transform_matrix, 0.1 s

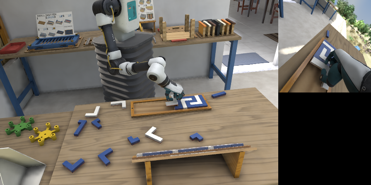R 477 -210 858, 0 1 -100, 75 66 0, 8, tips 17 30 107, 18 62 108, 6 45 63, -10 43 56, -22 42 51. Base. Camera 940 -1109 1536, -53 67 -52, 81 58 -8
matrix: -0.662 0.749 -0.004 0.477 0.749 0.662 0.005 -0.210 0.007 0.000 -1.000 0.858; gripper: 0.008; thumb: 0.017 0.030 0.107; index: 0.018 0.062 0.108; middle: 0.006 0.045 0.063; ring: -0.010 0.043 0.056; little: -0.022 0.042 0.051
base: 0.000 0.000 0.000

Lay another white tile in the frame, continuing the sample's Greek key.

matrix: -0.638 0.770 -0.023 0.477 0.770 0.638 0.011 -0.209 0.023 -0.010 -1.000 0.855; gripper: 0.000; thumb: 0.017 0.042 0.100; index: 0.020 0.050 0.102; ring: -0.011 0.042 0.056; little: -0.021 0.041 0.051
